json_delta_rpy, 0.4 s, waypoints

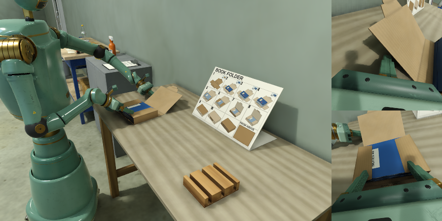R 458 -53 55, 73 38 -56, 46 -89 0, 110. L 657 170 18, 66 -55 -51, -64 -77 -1, 0. Base. Camera 481 -1236 592, 15 89 -43, 99 -17 -1

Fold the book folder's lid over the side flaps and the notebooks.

{"right": {"position": {"x": -0.2, "y": 0.0, "z": -3.6}, "rotation": {"roll": 0.3, "pitch": 0.8, "yaw": 0.0}}, "left": {"position": {"x": -31.8, "y": -22.9, "z": -1.6}, "rotation": {"roll": 0.1, "pitch": 0.7, "yaw": -3.7}}, "base": {"forward": -0.1, "left": 0.1, "turn_left": 0.0}}
